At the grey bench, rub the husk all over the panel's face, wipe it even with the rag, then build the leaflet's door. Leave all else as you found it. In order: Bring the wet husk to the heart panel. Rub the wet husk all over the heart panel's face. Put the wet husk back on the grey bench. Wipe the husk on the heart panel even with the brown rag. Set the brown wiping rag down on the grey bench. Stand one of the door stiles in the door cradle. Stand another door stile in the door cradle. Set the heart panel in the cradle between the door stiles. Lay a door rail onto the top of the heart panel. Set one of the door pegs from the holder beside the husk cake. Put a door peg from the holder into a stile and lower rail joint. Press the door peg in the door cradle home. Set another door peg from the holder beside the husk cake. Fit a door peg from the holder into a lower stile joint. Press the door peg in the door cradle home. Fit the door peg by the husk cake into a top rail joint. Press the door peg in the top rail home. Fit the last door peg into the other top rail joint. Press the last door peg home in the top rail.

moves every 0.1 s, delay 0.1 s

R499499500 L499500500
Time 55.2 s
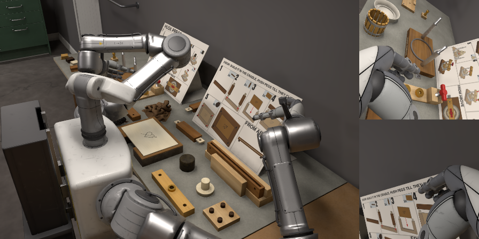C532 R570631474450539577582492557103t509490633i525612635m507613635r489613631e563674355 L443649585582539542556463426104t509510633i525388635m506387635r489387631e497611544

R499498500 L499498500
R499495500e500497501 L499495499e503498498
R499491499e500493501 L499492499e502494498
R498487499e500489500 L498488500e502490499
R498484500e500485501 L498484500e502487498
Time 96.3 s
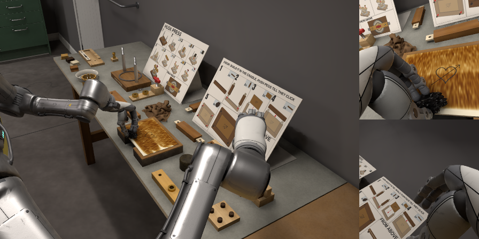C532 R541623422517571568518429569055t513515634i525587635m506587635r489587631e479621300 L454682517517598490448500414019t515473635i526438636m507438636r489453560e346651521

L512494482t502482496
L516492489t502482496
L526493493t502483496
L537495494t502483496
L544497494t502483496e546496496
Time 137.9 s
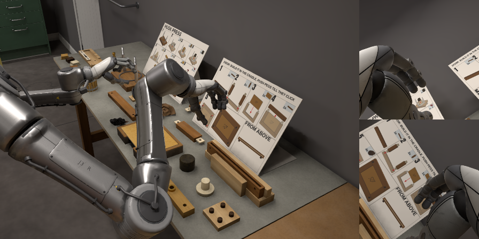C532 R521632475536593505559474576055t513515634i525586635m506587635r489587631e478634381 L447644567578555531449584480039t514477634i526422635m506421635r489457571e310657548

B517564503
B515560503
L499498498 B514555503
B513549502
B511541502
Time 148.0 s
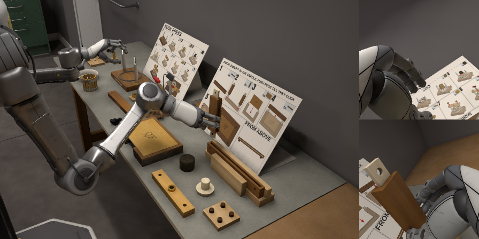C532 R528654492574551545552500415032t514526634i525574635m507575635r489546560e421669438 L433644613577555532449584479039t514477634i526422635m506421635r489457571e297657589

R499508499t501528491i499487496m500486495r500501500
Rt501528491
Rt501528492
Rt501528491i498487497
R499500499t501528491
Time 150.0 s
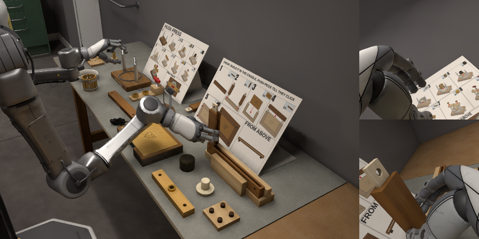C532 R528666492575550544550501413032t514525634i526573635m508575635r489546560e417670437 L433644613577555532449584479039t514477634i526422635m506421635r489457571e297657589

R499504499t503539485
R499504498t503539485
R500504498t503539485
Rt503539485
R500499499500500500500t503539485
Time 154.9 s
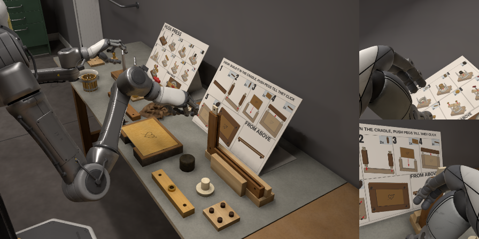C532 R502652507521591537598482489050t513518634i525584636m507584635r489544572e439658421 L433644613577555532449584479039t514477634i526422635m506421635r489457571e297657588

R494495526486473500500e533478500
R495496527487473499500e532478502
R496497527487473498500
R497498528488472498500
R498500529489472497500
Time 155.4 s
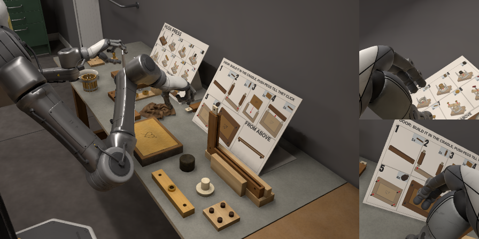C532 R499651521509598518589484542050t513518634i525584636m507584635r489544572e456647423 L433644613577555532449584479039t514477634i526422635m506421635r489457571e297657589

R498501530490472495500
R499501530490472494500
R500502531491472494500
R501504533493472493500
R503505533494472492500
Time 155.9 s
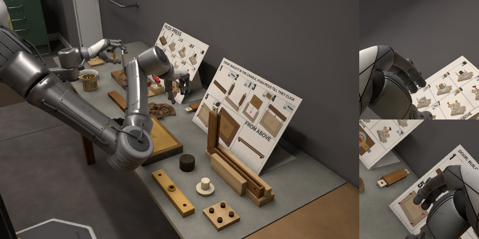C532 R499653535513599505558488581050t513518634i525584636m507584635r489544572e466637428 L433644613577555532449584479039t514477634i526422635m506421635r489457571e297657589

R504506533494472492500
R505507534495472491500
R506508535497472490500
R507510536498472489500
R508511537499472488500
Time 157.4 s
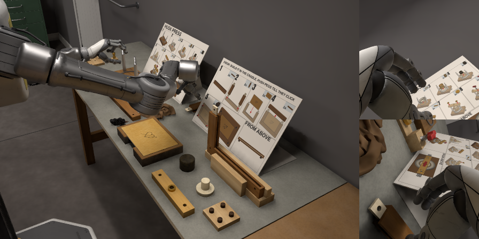C532 R516678584546584528447500585050t513518634i525584636m507584635r489544572e477616469 L433644613577555532449584479039t514477634i526422635m506421635r489457571e297657589

hold
hold
R502507500
R504515502
R504517503
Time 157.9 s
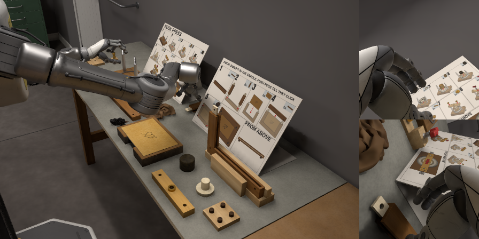C532 R517682585546584528447500585050t513518634i525584636m507584635r489544572e475618472 L433644613577555532449584479039t514477634i526422635m506421635r489457571e297657589

R504515502
R503514501501500500500
R502513499
R501513499
R501512499
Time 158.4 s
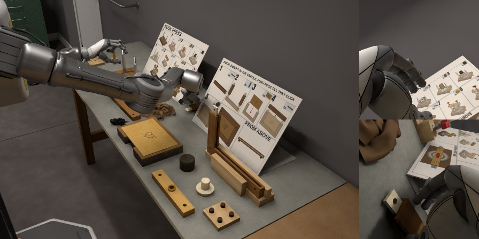C532 R519691586546584529447500585050t513518634i525584636m507584635r489544572e472620478 L433644613577555532449584479039t514477634i526422635m506421635r489457571e297657589

R500507500
R499501499
hold
hold
Rt500501501i501498500m500498500
Rt501504501i501494500m500495500
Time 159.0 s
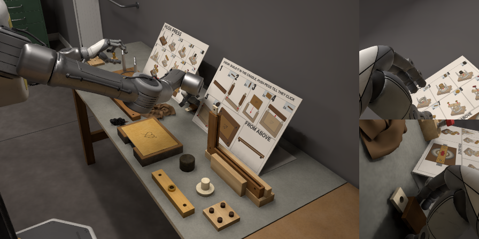C532 R519693586546584529447499585050t513518634i525584636m507584635r489544572e471621479 L433644613577555532449584479039t514477634i526422635m506421635r489457571e297657589

Rt501505500m500495500
Rt501505500i500494500m500495500
Rt501505500i500493500m500495500
Ri500493499m500495500
Rt500499500i500492500m500499500
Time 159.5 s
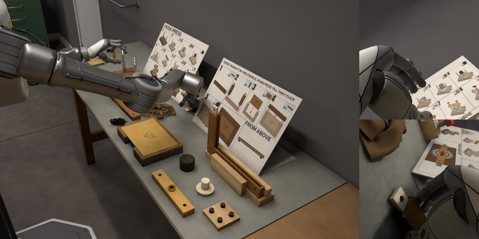C532 R519692586546584529447499585037t514523635i526577636m507577636r489544572e471621479 L433644613577555532449584479039t514477634i526422635m506421635r489457571e297657589

Rt501515497i499492498m500493498r500500498
Rt503531491i498486496m499487495r500500497
Rt505543483i498480493m499482492r500500497
Rt505541484r500500497
Rt505541484i498478493m499481492r500500497
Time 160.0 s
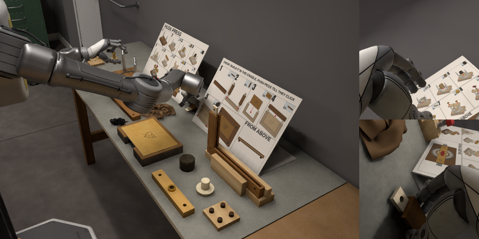C532 R519693586546584529447499585033t514526634i526575636m507576635r489544568e471621479 L433644613577555532449584479039t514477634i526422635m506421635r489457571e297657589

Rt504540484r500500497
Rt504540484r500500497
Rt504540484r500501497
Rt504540484r500501497
Rt504540484r500501497
R499498498t504540484r500501498
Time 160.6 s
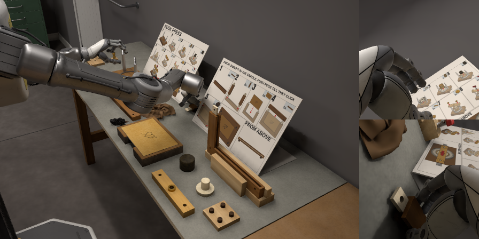C532 R519693586546584529447499585033t514526634i526575636m506575635r489545563e471621479 L433644613577555532449584479039t514477634i526422635m506421635r489457571e297657589

R496488496t504540484
R492476494t504537486i498480494m500482493r500501499
R484470490t502531490i498483496m500485495r500501499e514492473
R476469485t503535488i498481495m499483494
R468470481t504539485i497479494m499481493
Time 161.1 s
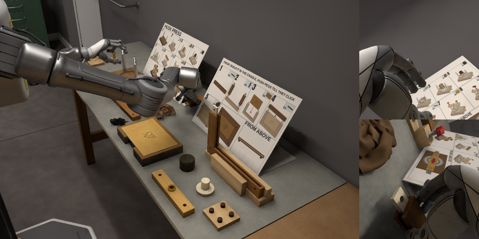C532 R513682582547584529448500585034t514526634i526575636m507576635r489546560e476619467 L433644613578555532449584479039t514477634i526422635m506421635r489457571e297657589

R464470478t504540484i497478493m499480492
R461471477t504540484
R462472475500501501500t504540484
R467475469502504503500t504540484
R473480462504508505500t504540484
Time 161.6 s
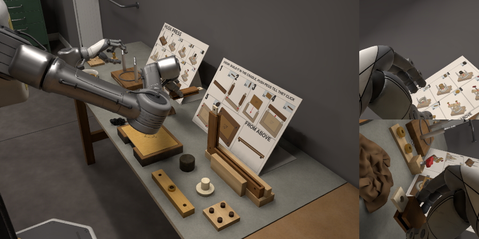C532 R494667569546584528450498587033t514526634i526575636m507576635r489546560e478622447 L433644613578555532449584479039t514477634i526422635m506421635r489457571e297657589

R480483455505513507500t504540484
R486485451506516509500t504540484
R490486449507517510500t504540484
R492487449507518511500t504540484
R494487449508520511500t504540484
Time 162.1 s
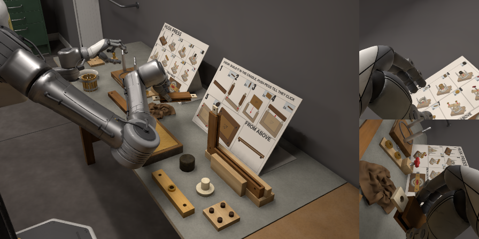C532 R486659543540588526478481596033t514526634i526575636m507576635r489546560e468632420 L433644613578555532449584479039t514477634i526422635m506421635r489457571e297657589

R496487448509521511500t504540484
R499487447509521512500t504540484
R501487447510522512500t504540484
R504487448510523512500t504540484e458514462
R506488447511524513500t504540484e456513465
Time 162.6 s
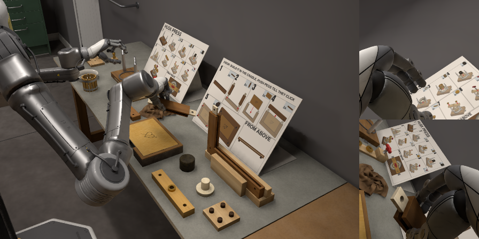C532 R486652515530591529523464590033t514526634i526575636m507576635r489546560e449640396 L433644613578555532449584479039t514477634i526422635m506421635r489457571e297657589

R509489448512524513500t504540484e455512469
R511490450512524512500t504540484e456513475
R514491452512525511500t504540484e458513482
R517492454513525511500t504540484e460514489
R519492456513525511500t504540484
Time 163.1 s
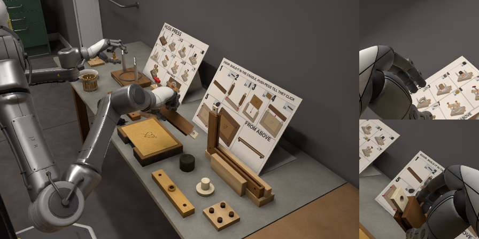C532 R492646490523589539567456560033t514526634i526575636m507576635r489546560e426645382 L433644613578555532449584479039t514477634i526422635m506421635r489457571e297657589

R521492457513525510500t504540484
R524494459514525510500t504540484
R526495461515526509500t504540484
R528496463514526508500t504540484
R530496465514525508500t504540484
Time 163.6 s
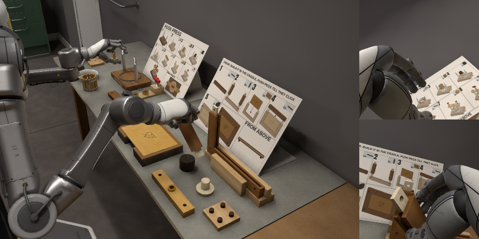C532 R506642469528581551591461512033t514526634i526575636m507576635r489546560e413654387 L433644613577555532449584479039t514477634i526422635m506421635r489457571e297657589

R533496466515526507500t504540484
R534497468515526506500t504540484
R536498470515526505500t504540484
R538498472515526505500t504540484
R540499474515527504500t504540484
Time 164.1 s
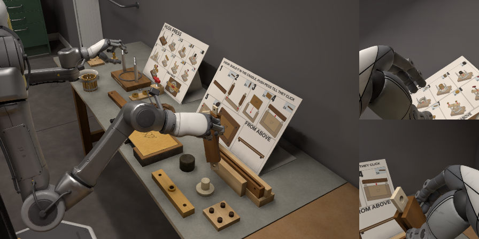C532 R526640453544570557589477460033t514526634i526575636m507576635r489546560e416664405 L433644613577555532449584479039t514477634i526422635m506421635r489457571e297657589

R542500476515527502500t504540484e525508548
R544501478514526501500t504540484
R546501480514526500500t504540484
R546503485513524500500t504540484
R541506491510521500500t504540484
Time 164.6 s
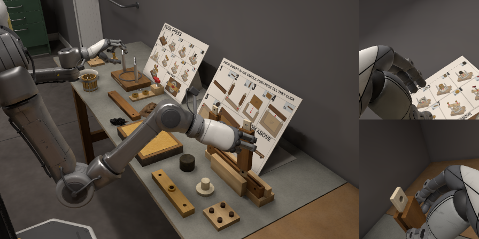C532 R551639441567557548561496421033t514526634i526575636m507576635r489546560e431665430 L433644613577555532449584479039t514477634i526422635m506421635r489457571e297657589

R526514496506513499500t504540484e514496527
R510519499502506499500t504540484e499501511
R501514499t504540484
R499505499t504540484
Rt504540484
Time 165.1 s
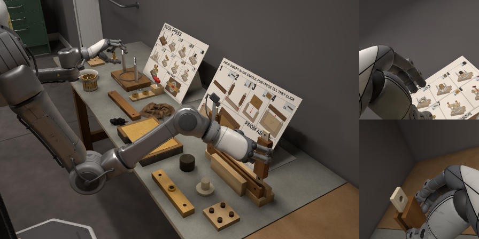C532 R558645440573554542551500414033t514526634i526575636m507576635r489546560e433664437 L433643613577555532449584479039t514477634i526422635m506421635r489457571e297657589

Rt504540484
Rt504540484
Rt504540484
R499499500t504540484
Rt504540484
Rt504540484
R499499500t504540484
Rt504540484
Rt504540484
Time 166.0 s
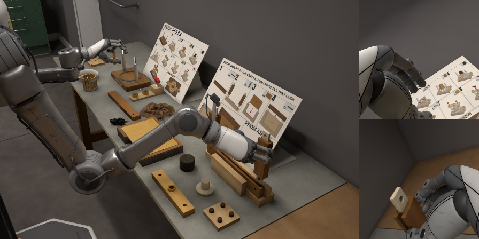C532 R558646440573554542550500414033t514526634i526575636m507576635r489546560e433664437 L433644613577555532449584479039t514477634i526422635m506421635r489457571e297657589

R498500500t504540484
R498502500501501501500t504540484
R498504500t504540484
R498504501t504540484
R498505500t504540484
R499504499t504540484
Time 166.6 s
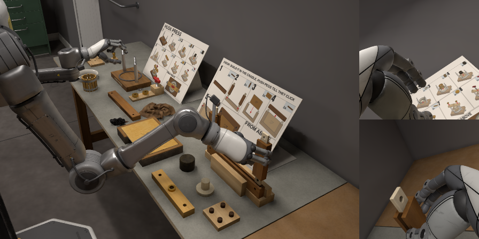C532 R558648441573554542550501413033t514526634i526575636m507576635r489546560e432665438 L433644613577555532449584479039t514477634i526422635m506421635r489457571e297657589

R500503498t504540484
R500503498t504540484
R499504499t504540484
R499504499t504540484
R499504499t504540484
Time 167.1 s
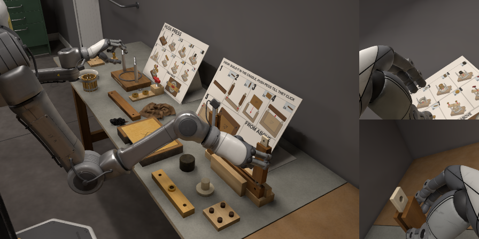C532 R558651440573554542550501413033t514526634i526575636m507576635r489546560e431665438 L433644613577555532449584479039t514477634i526422635m506421635r489457571e297657589

R499504500t504540484
R499504500t504540484
R499504500t504540484
R499505500t504540484
R499505500t504540484
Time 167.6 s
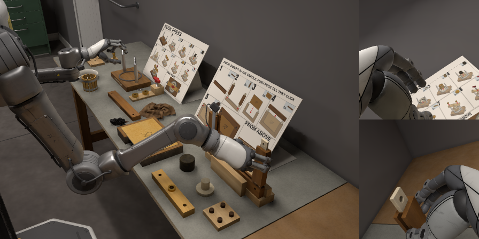C532 R558654440573554542550501413033t514526634i526575636m507576635r489546560e430666439 L433644613577555532449584479039t514477634i526422635m506421635r489457571e297657589

R499505500t504540484
R499504499t504540484
R499503499t504540484
Rt504540484
Rt504540484
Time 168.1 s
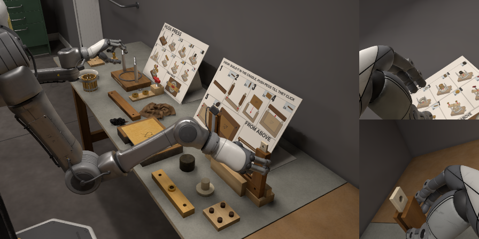C532 R558655440573554542550501413033t515526634i526575636m507576635r489546560e429666439 L433644613577555532449584479039t514477634i526422635m506421635r489457571e297657589

Rt504540484
Rt504540484
R499499499500500500500t504540484
Rt504540484
Rt504540484
Rt504540484
Rt504540484
Rt504540484
Rt504540484
Rt504540484
Rt502529491i498484496m499486495
Rt500509498i499495499m500496499
Rt500499500i500501500m500501500
hold
Ri500501500m500501500
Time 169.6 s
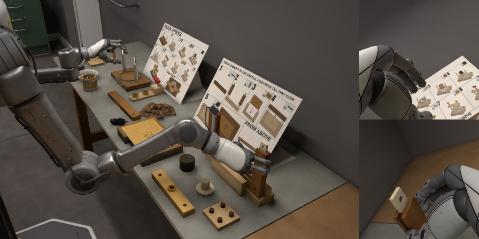C532 R558655440573554542550501413038t514523634i526577636m507578636r489546560e429666439 L433644613577555532449584479039t514477634i526422635m506421635r489457571e297657589

Rt500500499i500501500
Rt500498500i500503500m500503500
Rt499494500i500506500m500507500r500499504
Rt499492500i500508500m500509500r500497507
Rt499493500m499508500r500497507
Rt499497500m499503500r500499506
Ri499501499r500500504
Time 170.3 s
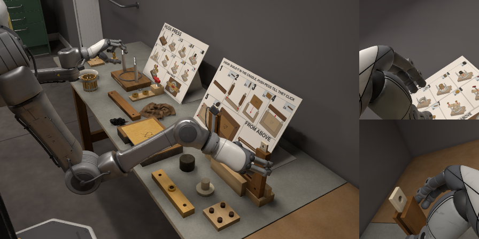C532 R558655440573554542550501413056t513515634i526586636m507588636r489543567e429666439 L433644613577555532449584479039t514477634i526422635m506421635r489457571e297657589

R497498499m500499500
R490493494
R481488489r500500501
R473482485
R472480485
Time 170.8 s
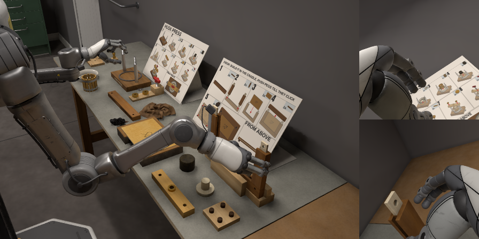C532 R553652437573554542550501413056t513515634i525586635m507587636r489543571e425668436 L433644613577555532449584479039t514477634i526422635m506421635r489457571e297657589

R483486491
R495495497
hold
hold
B499499500
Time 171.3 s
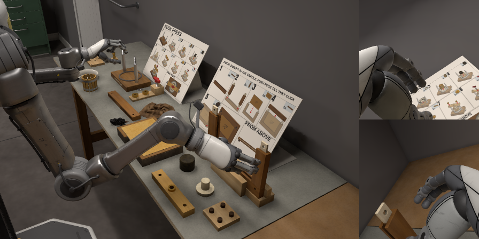C532 R547648434573554542550501413056t513515634i525586635m507587636r489543571e423668435 L433644613577555532449584479039t514477634i526422635m506421635r489457571e297657589

B493495500
B481487500
R497499496 B469479500
B460473500
B454469500
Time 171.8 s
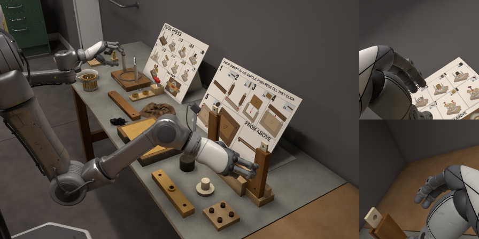C532 R543648427573554542550500413056t513515634i525586635m507587636r489543571e419668426 L430644606577555531449584479039t514477634i526422635m506421635r489457571e293657580

B452467501
B453468501
B458471500
B465476500
B476484500
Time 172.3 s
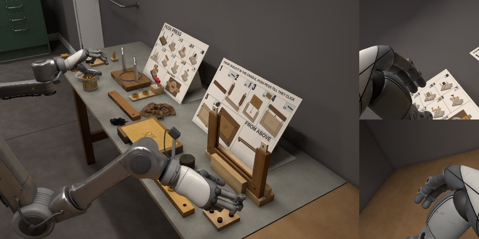C532 R529648397573554542550501413056t513515634i525586635m507587636r489543571e405668396 L416643576577555532449584479039t514477634i526422635m506421635r489457571e279657550

B488492500
hold
hold
hold
hold
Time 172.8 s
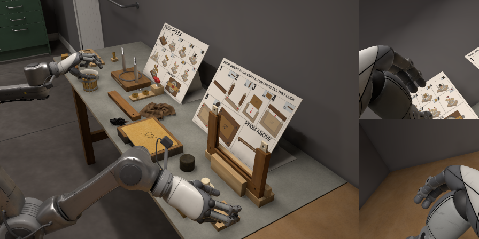C532 R528648393573554542550501413056t513515634i525586635m507587636r489543571e404668393 L414644572577555532449584479039t514477634i526422635m506421635r489457571e277657546

hold
hold
hold
hold
hold
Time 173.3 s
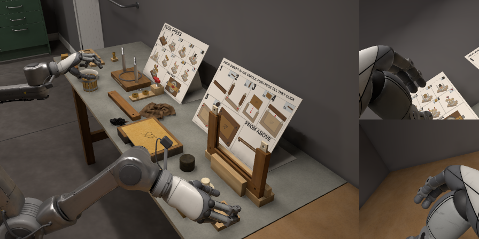C532 R527648392573554542550501413056t513515634i525586635m507587636r489543571e403668392 L413644571577555532449584479039t514477634i526422635m506421635r489457571e277657546

hold
Lt500502501i500496502m500499501
Lt498511502i500487503m500491502r500501510
Lt496522501i499476501m500480501r499495535
Lt496527499i499475499m500476501r498460556
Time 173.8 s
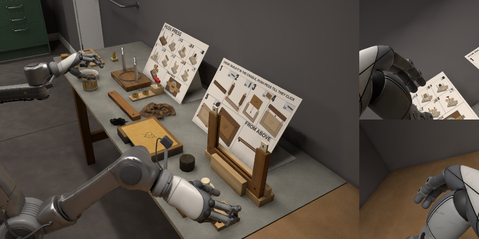C532 R527648392573554542550501413056t513515634i525586635m507587636r489543571e403668392 L413644571577555532449584479055t513484635i526412638m507416637r489458578e277657546

Lt497522497m500476498r498433546
Li500490498r498440521
Li500496499r502469502
Lt500501500r502490498
R498499500 L499500499501500500500t501496501m500501500r502498499
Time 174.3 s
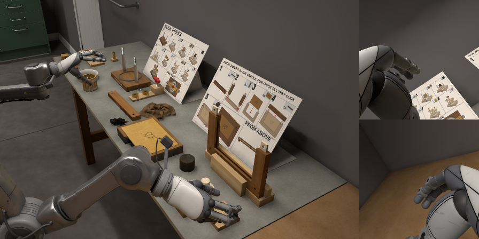C532 R527648392573554542550501413056t513515634i525586635m507587636r489543571e403668392 L413644571577555532449584479104t509510633i525388635m507388635r487390632e277657546

R489498512494493496500 L502503492508505504500t501493501i500504500m500505500r501503499
R477496526486485491500 L507507482517512509500t502490500i500507500m500509500r500508500
R470495534482482488500e462508479 L508509478522515511500t501491500i500509500m500510500r500510500
R468494536482481487500e463505475 L509510477523516511500i500509500m500510500r500510500
R469495536482480487500e467502473 L509510476524516512500i500510500m500510500r500510500
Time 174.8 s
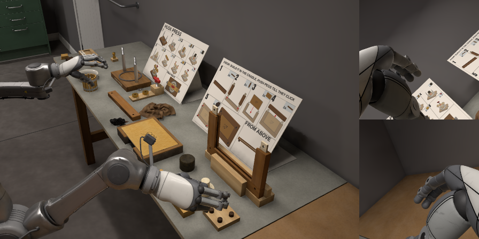C532 R518646404571554546565476427056t513515634i525586635m507587636r489543571e389671385 L416647564576556534438578510085t510498636i525397635m507398635r489398631e278648560

R470496535482479487500e472499470 L510510476524516512500t500499498i500510500m500511500r500510500
R470496536482479487500e477496468 L510510476523516512500t501495500i500510500m500511500r500511500
R470495535483480487500e483494467 L509510476523516512500t501492500i500511500m500511500r500511500
R478497524489485491500e490494476 L509510476523516512500t502490500i500511500m500511500r500511500
L509510476523516513500t502489500i500511500m500511500r500511500
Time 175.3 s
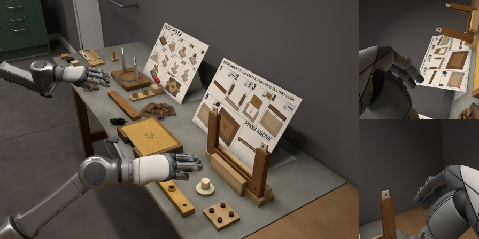C532 R502644423566555551574442466056t513515634i525586635m507587636r489543571e378670371 L422653551574556537434548557060t512492634i525415635m507415635r489415631e292625584

L509510476523516513500t502489500i500511500m500510500r500507500
R500500499 L509510477523516513500t502489500i500505500m500505500r500505500
L508510477523516513500t502490500i500504500m500503500r500504500
L508510476523516513500t500499500i500503500
L509510475523516513500t500489498i499510498m500505499
